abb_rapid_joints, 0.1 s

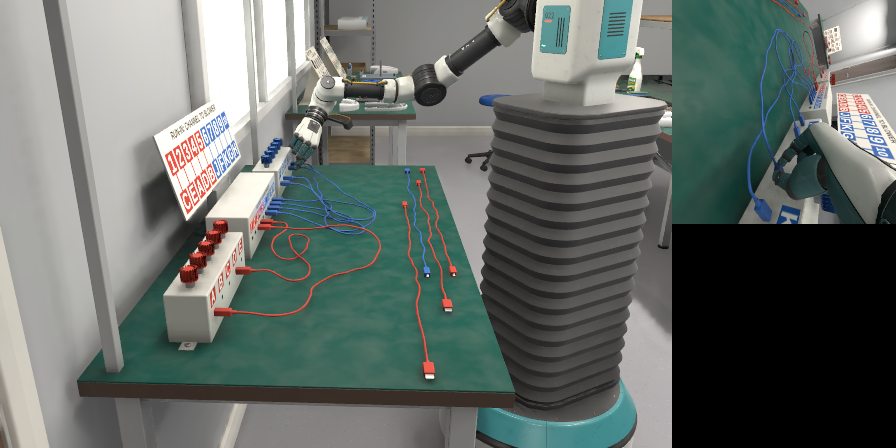R joints 29 39 61 73 -67 -105, 554 -486 50, 49 -19 -85, 35 94 0, 0, tips 16 37 124, 16 58 126, 7 45 63, -10 43 56, -22 42 51. Torso joints 387. Base. Camera 1209 1121 507, -41 -84 -35, -90 44 -1
MoveAbsJ [28.9,39.3,60.9,73.0,-66.8,-105.2], vmax, fine, tool0;
g_MoveTo 0.0;
Set_thumb [15.8,37.1,124.1];
Set_index [15.6,58.5,126.3];
Set_middle [6.7,45.1,62.7];
Set_ring [-10.0,42.9,55.9];
Set_little [-21.8,41.7,51.1];
Set_torso [387.2];
Set_base [0.0,0.0,0.0];

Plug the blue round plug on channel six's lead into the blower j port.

g_MoveTo 2.4;
Set_thumb [16.8,34.1,124.1];
Set_index [16.6,61.5,126.3];
Set_middle [6.7,45.1,62.6];
Set_ring [-10.2,43.2,55.7];
Set_little [-21.4,41.7,51.1];
Set_base [-0.1,0.3,0.0];
